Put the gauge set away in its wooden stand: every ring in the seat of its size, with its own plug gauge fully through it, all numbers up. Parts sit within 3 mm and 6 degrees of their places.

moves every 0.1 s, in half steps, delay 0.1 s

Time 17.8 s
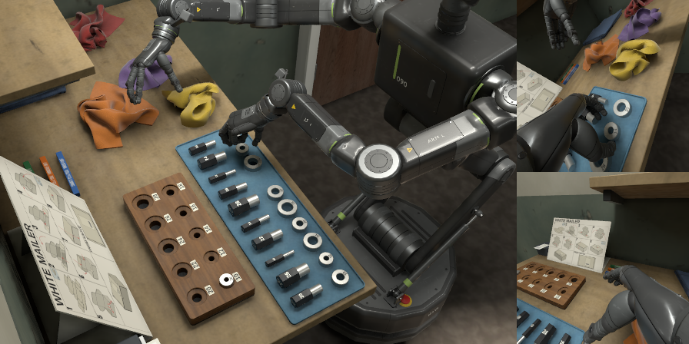C550 R440768535523579443417485446096t515488623i521606624m504606625r487607622l472604602e510761617 L494802525498600500600502492046t515484624i524423625m506423625r490460566l478461560e569754460

L503518499t500496500i500505500m500505500
Li500505500
Lt500497500i500505500m500505500
Lt500496500i500505500m500504500
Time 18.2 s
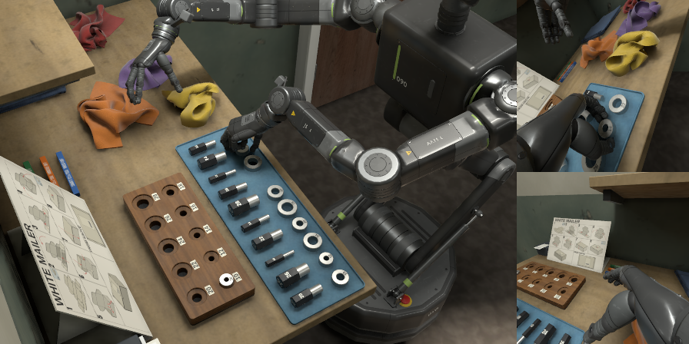C550 R440768535523579443417485446096t515488623i521606624m504606625r487607622l472604602e510761617 L494805525498600500600502492036t515480624i524429625m506429625r490460566l478461560e569756460

Li500505500m500505500
Lt500496500i500503500m500505500
Lt500495499i499503499m500502499
L504496500t501483496i499508498m500507497r500500498l501499498
L504486497t502472491i498514496m499512495r500500497
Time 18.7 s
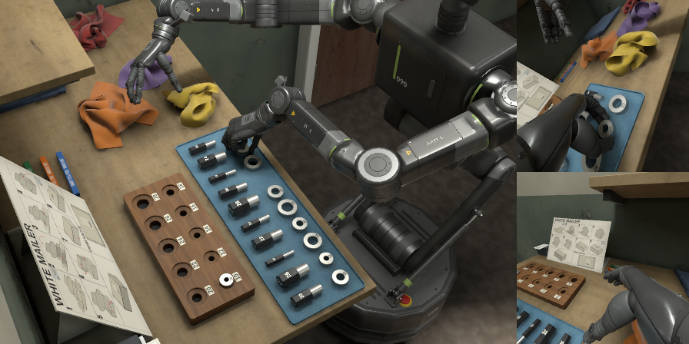C550 R440768535523579443417485446096t515488623i521606624m504606625r487607622l472604602e510761617 L494805525498600500600502492031t515478624i524432626m506432625r490460566l478461560e569756460

L503470495t503470489i498515495m499514494l501499497
L498450486t503470490i498517495m499515494r500500497
L492438471r500500497l500500498e499466484
L482436442500496500500l500500498e502456472
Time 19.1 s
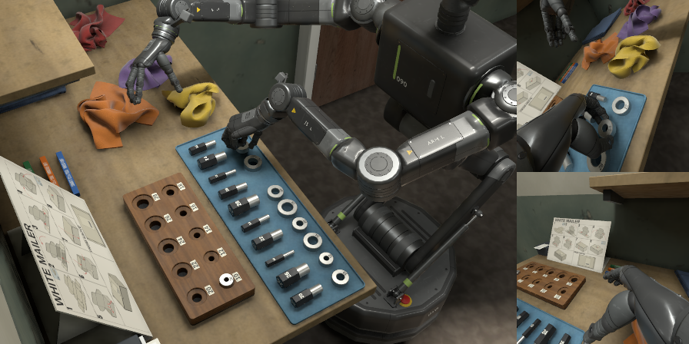C550 R440768535523579443417485446096t515488623i521606624m504606625r487607622l472604602e510761617 L494799524498600500600502492027t516475624i524433625m505433625r490460562l479460557e569752458

L472444415500492500500r500500497l500500498e506442461
L467466395500488500500e512454457
L462482386500486500500r500499497l500499498e517476461
L460494381502484501500e516492468
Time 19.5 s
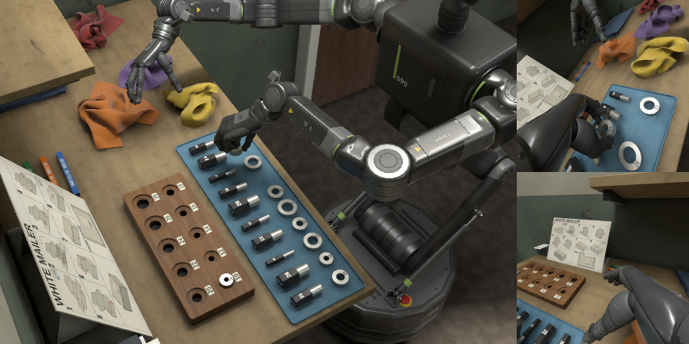C550 R440768535523579443417485446096t515488623i521606624m504606625r487607622l472604602e510761617 L488790507498600500600502498027t515476624i524433625m505433625r490460559l479460554e572743450

L459496380502484501500e515496474
L460498381499486502500r499499498l500499498e511496481
L462498381499486502500e505498489
L463498380499486502500e500500496
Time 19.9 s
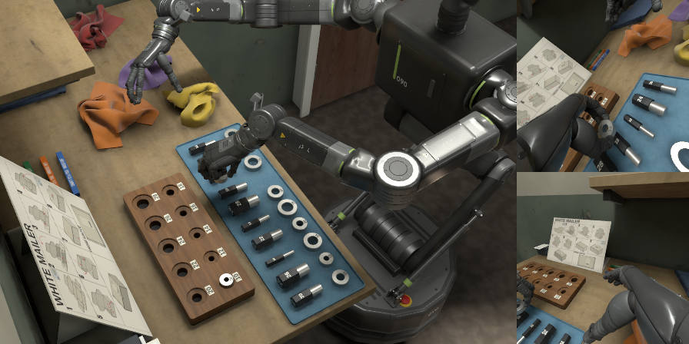C550 R440768535523579443417485446096t515488623i521606624m504606625r487607622l472604602e510761617 L479790483498600500600502508027t515476624i524433625m505433625r490459557l478459552e574742445

L462500381500486500500r500499499l500500499e496498505
L465510394500488500500e490502515
L469520409499492502500e487506522
L480524437499496502500
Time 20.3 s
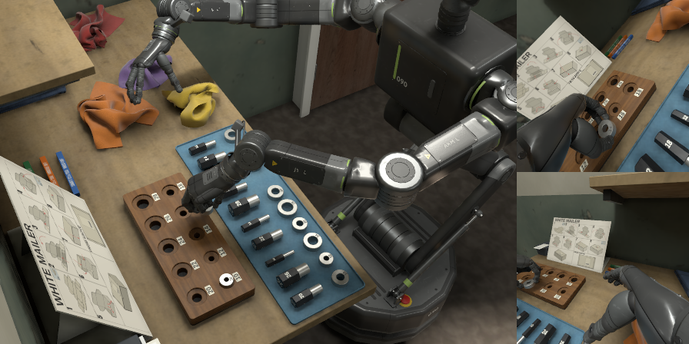C550 R440768535523579443417485446096t515488623i521606624m504606625r487607622l472604602e510761617 L471792461499600500599501517027t515476624i524433625m505433625r490458556l478458551e573743447

L488522456
L496512480
hold
hold
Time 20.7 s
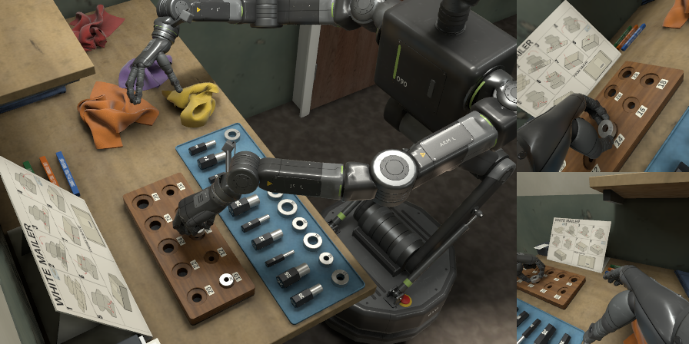C550 R440768535523579443417485446096t515488623i521606624m504606625r487607622l472604602e510761617 L468796453498600500598502517027t515476624i524433625m505433625r490458556l478458551e572744449

hold
hold
L503498499
L502502501
L502506501
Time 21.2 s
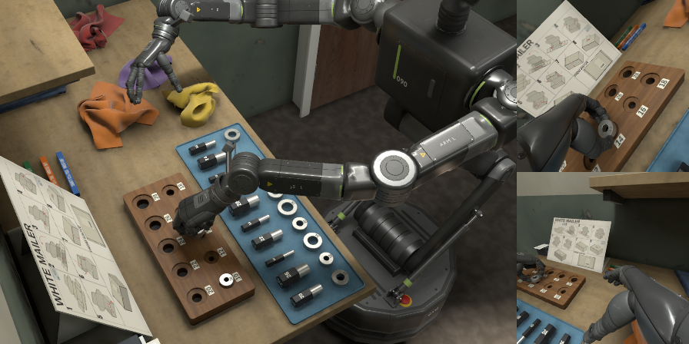C550 R440768535523579443417485446096t515488623i521606624m504606625r487607622l472604602e510761617 L468796453498600500598502518027t515476624i524433625m505433625r490458556l478458551e572744449

L502508501
L503510499
L504510502
L504508502
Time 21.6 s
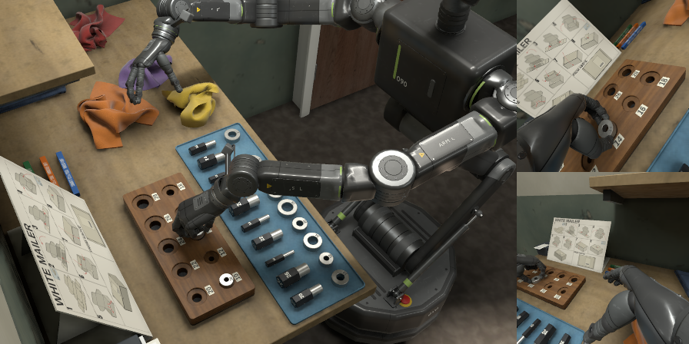C550 R440768535523579443417485446096t515488623i521606624m504606625r487607622l472604602e510761617 L468799453498600500598502518027t515476624i524433625m505433625r490458556l478458551e572746450

hold
hold
L503500499
hold
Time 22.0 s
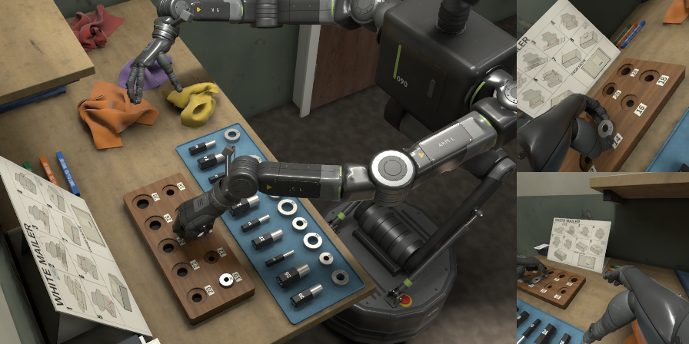C550 R440768535523579443417485446096t515488623i521606624m504606625r487607622l472604602e510761617 L468799453498600500598502518027t515476624i524433625m505433625r490458556l478458551e572746451

L503496499
hold
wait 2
L504498500500498500500t502472491i497515495m500512496r500499500
L504500500500496500500t501487497i499507498m500506498
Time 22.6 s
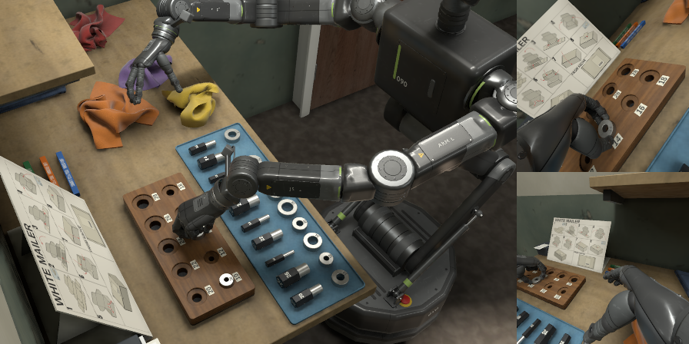C550 R440768535523579443417485446096t515488623i521606624m504606625r487607622l472604602e510761617 L468799453498600500598502518027t515476624i524433625m506433625r490457556l478458551e572746450

L503500499500494500500t500501500i501500500m499500500r500501500
L503500499499494502500i501499500m500499500r500501500
L504500500499494502500t500502500i500498500m500499500
L504500500500496500500t500502500i499498500m500498500
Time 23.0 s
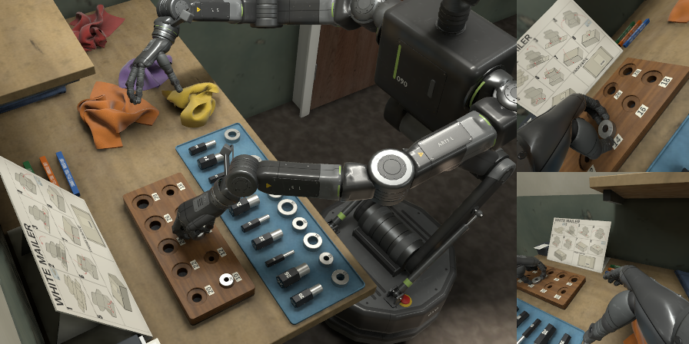C550 R440768535523579443417485446096t515488623i521606624m504606625r487607622l472604602e510761617 L468799453498600499598502522031t515477624i525432626m505431625r490458556l478458551e572746450

L504492500500496500500t501504500i499496500m500496500
L505484503t500509500i499491499m501491499r500501504l501501504
L511468505t500507500i500493500m501493500r500501503l500501503
L515460510t500503500r500501507l501502506
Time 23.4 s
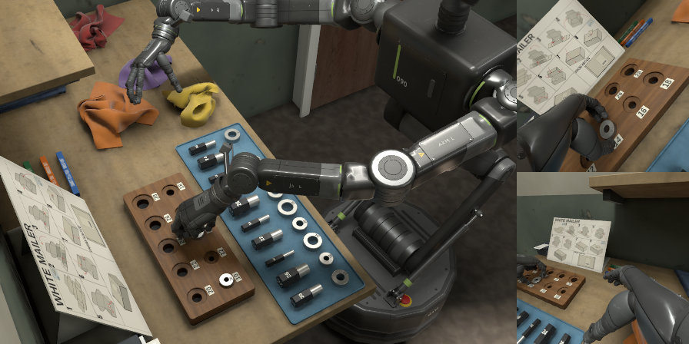C550 R440768535523579443417485446096t515488623i521606624m504606625r487607622l472604602e510761617 L469797453498600499597502523045t515484624i524424625m506424625r490459559l478459553e572745449

L518462509i500499500r500501505l500500503
L516474508r500500503l500500503
R503498499 L511486505t500499500r500500502l500500502
Lr500500502
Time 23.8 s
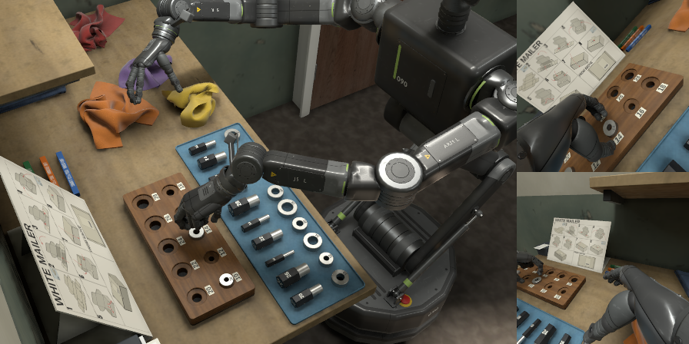C550 R440768535523579443417485446096t515488623i521606624m504606625r487607622l472604602e510761617 L471792455498600499597503523046t515484624i524423625m506423625r490459563l478460557e574743445

L504496502
Lr500500502l501500501
hold
B503497498
Ll500501501 B512489492
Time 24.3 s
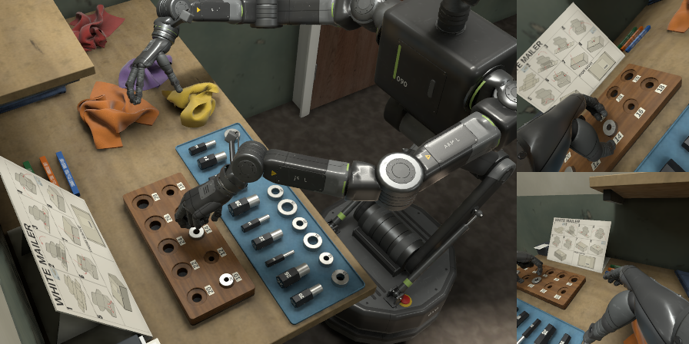C550 R440768535523579443417485446096t515488623i521606624m504606625r487607622l472604602e510761617 L471791455498600499597503523046t515484624i524423625m506423625r490460566l479460559e574743446

B523478485
B533468478
B539463475
B539463475
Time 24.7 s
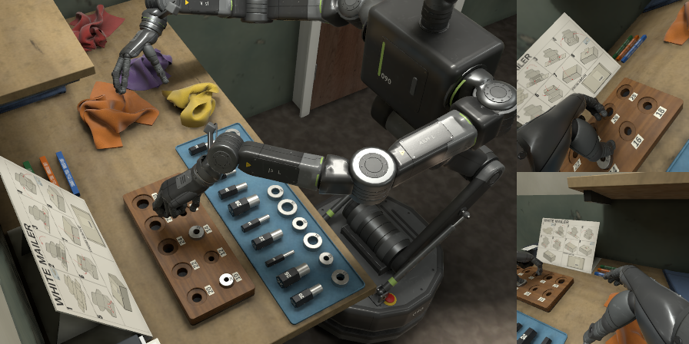C550 R423768548519579442414485451096t515488623i521606624m504606625r487607622l472604602e498761625 L450791466498600500598502518046t515484624i524423625m506423625r490460566l479461560e552743451

B532469479
B521479486
hold
hold
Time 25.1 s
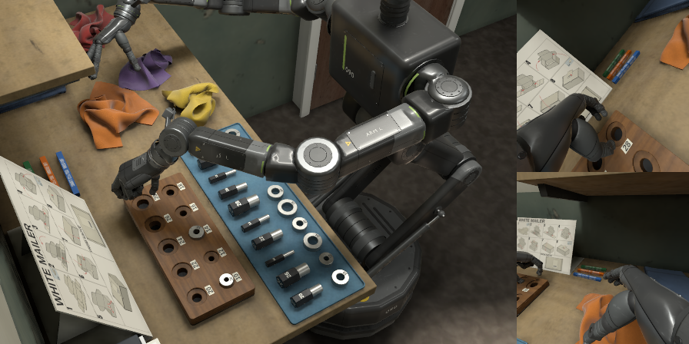C550 R410768559517579441412485455096t515488623i521606624m504606625r487607622l472604602e489761633 L433792476498600499599502514046t515484624i524423625m506423625r490460566l479461560e535742454

hold
hold
hold
hold
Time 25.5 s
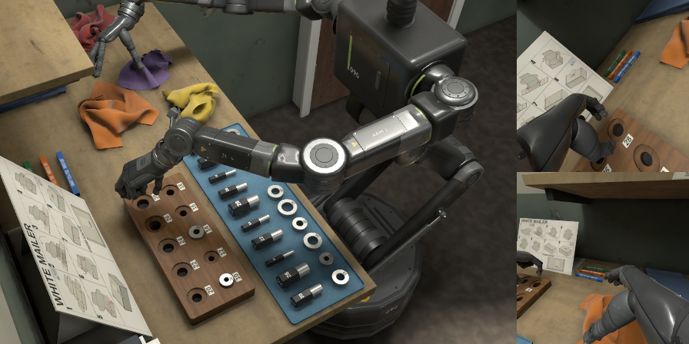C550 R411768558517579441412485455096t515488623i521606624m504606625r487607622l472604602e489761632 L434791475498600500599502514046t515484624i524423625m506423625r490460566l479461560e536743455

hold
hold
hold
hold
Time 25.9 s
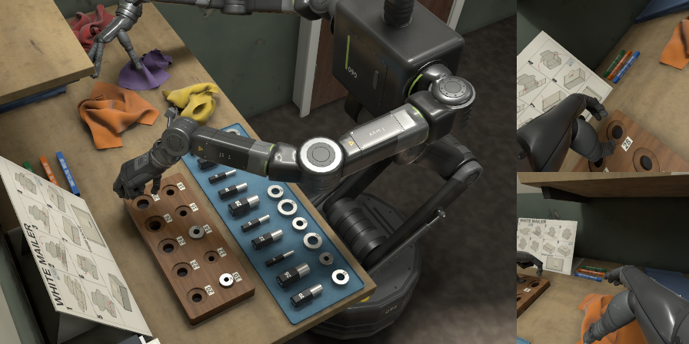C550 R411768558517579441412485455096t515488623i521606624m504606625r487607622l472604602e489761632 L434791475498600500599502514046t515484624i524423625m506423625r490460566l479461560e536743455

hold
R507498495502498501500 L521496497500502500500t500504500i500496500m500496500
R516496490502496501500 L546492493
R527496482503492504500 L581492488500504500500
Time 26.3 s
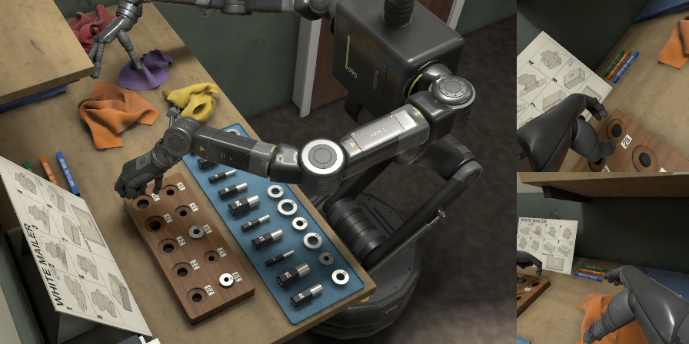C550 R412768557518579442413485453096t515488623i521606624m504606625r487607622l472604602e489761632 L438791474498600499599502513051t515486624i524420625m506420625r490460566l479461560e538743450

R534496476505488504500 L606494487500508500500
R538496472506486505500 L625498485500510500500
R538496472506486505500 L632500484501510498500e588504411
R540498473505486504500 L637500484501510498500e593500419
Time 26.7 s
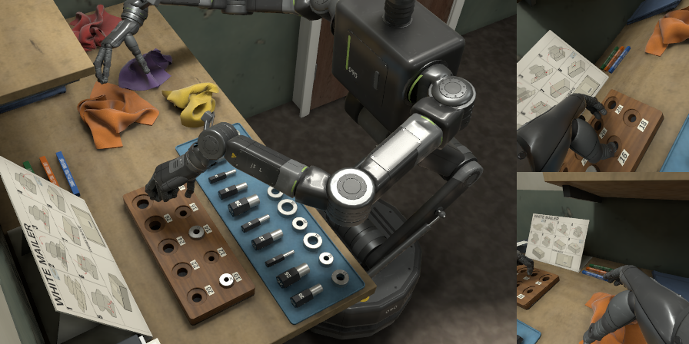C550 R419768552520582446418484445096t515488623i521606624m504606625r487607622l472604602e489761632 L460790472497600499600503508053t515487624i524419625m506419625r490460566l479461560e554745432

R540498473505486504500 L636502486501510498500e597500429
R541498471507486504500 L636502486501510498500e600502437
R539498470506486505500 L634502485501508498500e602500445
R541498471506486505500 L635504483502508496500e608498452
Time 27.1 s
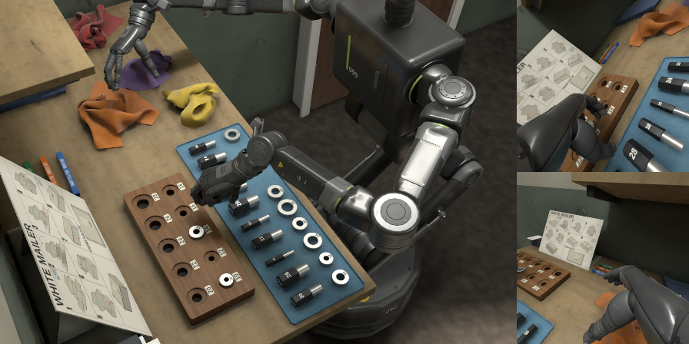C550 R426768547522585452424484437096t515488623i521606624m504606625r487607622l472604602e489762632 L487791469497600499600503501053t515487624i524419625m506419625r490460566l479461560e574745419

R541496471505486504500 L635502483501510498500e612494461
R541496471505486503500 L635502483501510498500
R539498470505486503500 L632506484501510498500
R538496472506486505500 L621514485501508498500
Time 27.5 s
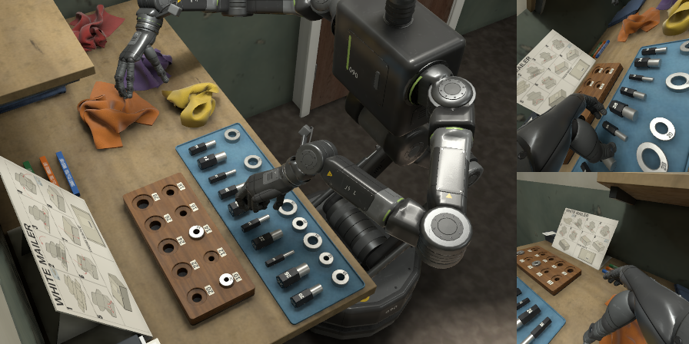C550 R434768541524587457431485430096t515488623i521606624m504606625r487607622l472604602e488762630 L513792466497600500600503495053t515487624i524419625m506419625r490460566l479461560e598744412

R535498475506488505500 L604522488501508498500
R528498480505490504500 L577526493
R520498485502492501500 L551524496
L524514496
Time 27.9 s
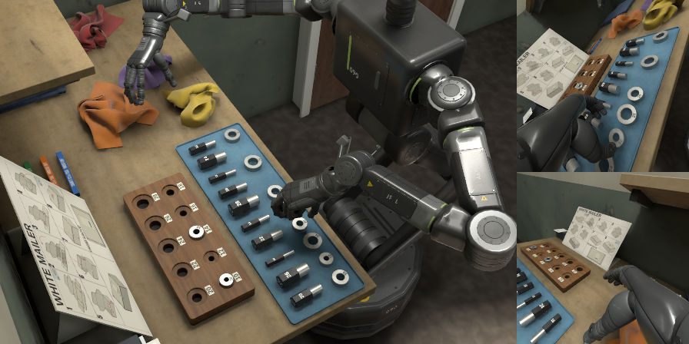C550 R440768537525589462436485424096t515488623i521606624m504606625r487607622l472604602e487762629 L529797464497600500600503492053t515487624i524419625m506419625r490460566l479461560e615744411

L509506500
hold
hold
R502498501
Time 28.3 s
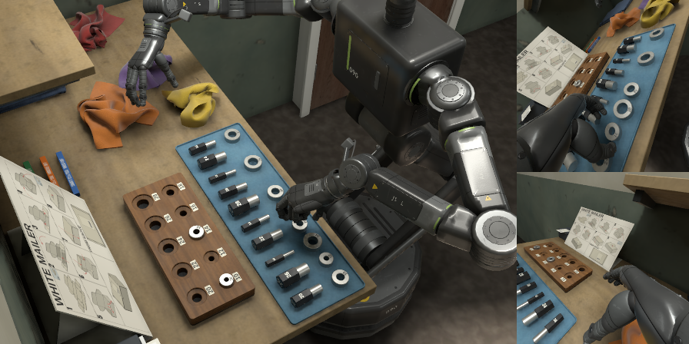C550 R440768537525589462437485424096t515488623i521606624m504606625r487607622l472604602e487762629 L530798464498600500600502492053t515487624i524419625m506419625r490460566l479461560e616744411

L501498498
hold
hold
R500500500
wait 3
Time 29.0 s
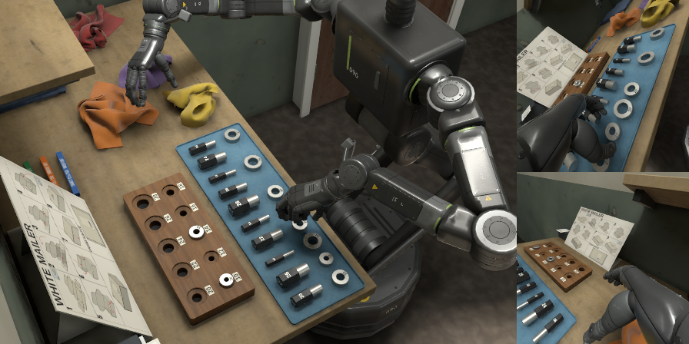C550 R440769537525589462437485424096t515488623i521606624m504606625r487607622l472604602e487763629 L530798464498600500600502492053t515487624i524419625m506419625r490460566l479461560e617744411

L502516501t500496500i500503500m500503500
L500532500t500494500i500505500m500505500
L502540501500502500500i500505500m500505500
L500532500t500495500i500505500m500505500
L502518501i500505500m500505500
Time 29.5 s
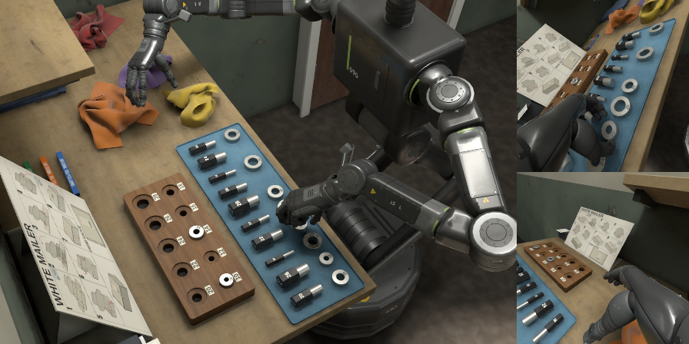C550 R440769537525589462437485424096t515488623i521606624m504606625r487607622l472604602e487763629 L530804464498600500600502491044t515482624i524424625m506423625r490460566l479461560e616746412

L502506501t500497500m500505500
Lt500497500i500504500m500505500
Lt500497500i500504500m500505500
Lt500496500i500504500m500505500
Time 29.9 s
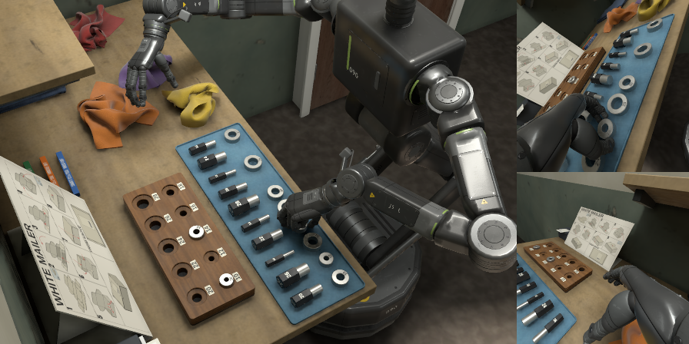C550 R440769537525589462437485424096t515488623i521606624m504606625r487607622l472604602e487763629 L530805464498600500600502491035t515479624i524429625m506429626r490460566l479461560e616747412

Lt500501500i500504500m500500499
Lt501490498i499504499m500505498r500500499l500500499
L503496499t502478494i498509498m500510496r500500497l501500497
L500486500t503468490i498513496m500515495
L496470500r500500497
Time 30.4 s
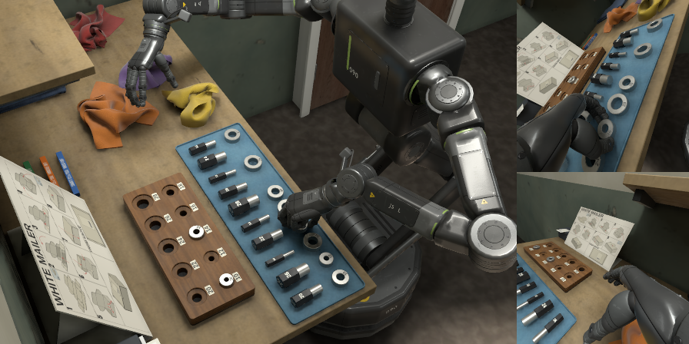C550 R440769537525589462437485424096t515488623i521606624m504606625r487607622l472604602e487763629 L530805464498600500600502491031t516477624i524431625m506431625r490460564l479461558e616747412

L484450501i498515495m499516494r500500497l501500497e480478495
L468436502
L433436505i498515496r500500497
L401448507t502470490m500515495r500500497l500500498
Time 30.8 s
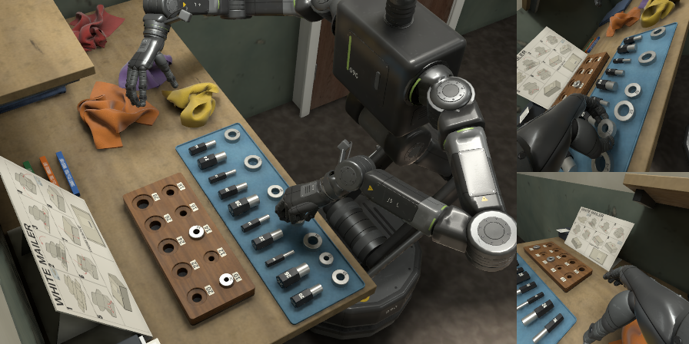C550 R440769537525589462437485424096t515488623i521606624m504606625r487607622l472604602e487763629 L525795464498600500600502491030t516477624i523432625m505432625r490460561l480461555e609743411

L376468508
L367486508
R502498501 L364498509r499499498l500499498e379502530
L362498509
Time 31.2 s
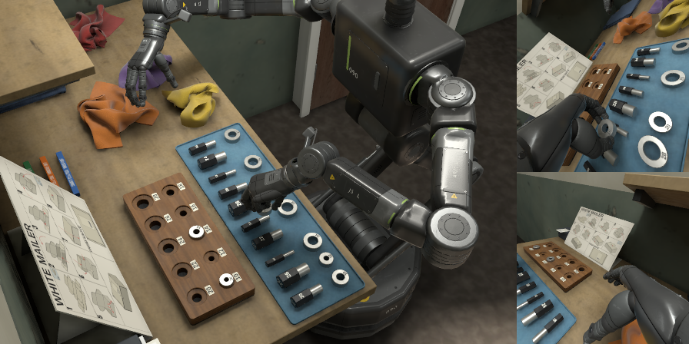C550 R440769537525589462437485424096t515488623i521606624m504606625r487607622l472604602e487763629 L501791466499600501600501491030t516476624i524432625m506432625r491460559l479461553e585744414

L366498510
L369500509
L378510507t501470490i498514496r500499499l500499499
L395520505
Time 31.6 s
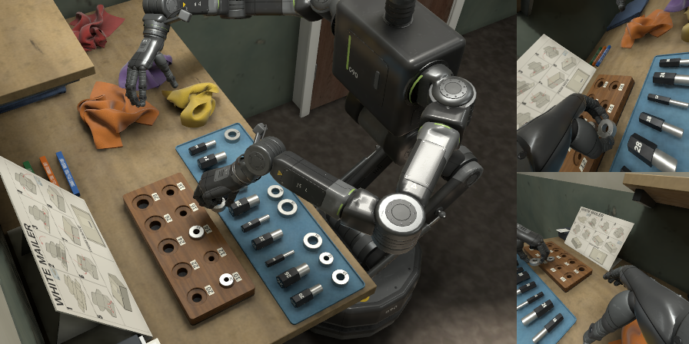C550 R440769537525589462437485424096t515488623i521606624m504606625r487607622l472604602e487762629 L474791468499600501600501491030t516476624i524432625m506432625r490459557l479460552e564744424

L425528503
L453526501
L479516498r500498499l500499500
hold
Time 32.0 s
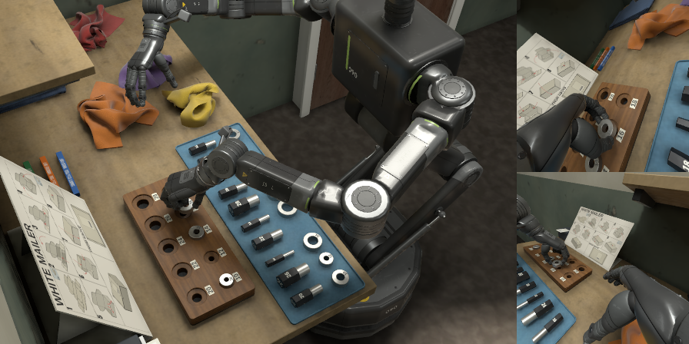C550 R440769537525589462437485424096t515488623i521606624m504606625r487607622l472604602e487762629 L459796469499600501600501491030t515476624i524432625m506432625r490458556l478459551e555747431

hold
hold
L503500499
L503504499e498496499
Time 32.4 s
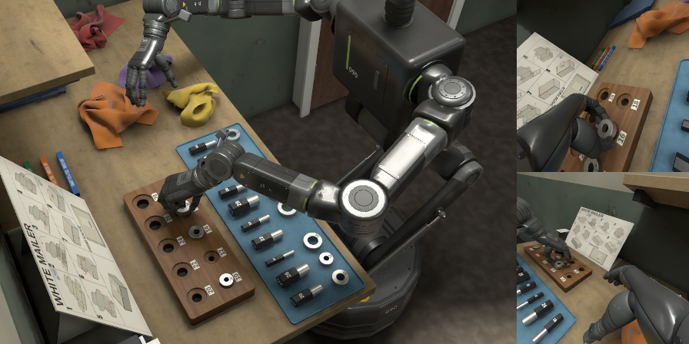C550 R440769537525589462437485424096t515488623i521606624m504606625r487607622l472604602e487762629 L459796469498600500600502491030t515476624i524432625m506432625r490457556l478458551e555747431

L504508497
L504508497
L503510499
L503508499
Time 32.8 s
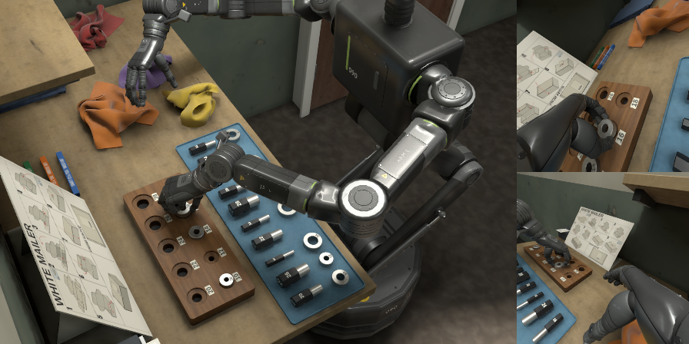C550 R440769537525589462437485424096t515488623i521606624m504606625r487607622l472604602e487763629 L459798469498600500600502491030t515476624i524432625m506432625r490457556l478458551e555747431

L503504499
hold
L503502499
hold
L503498499
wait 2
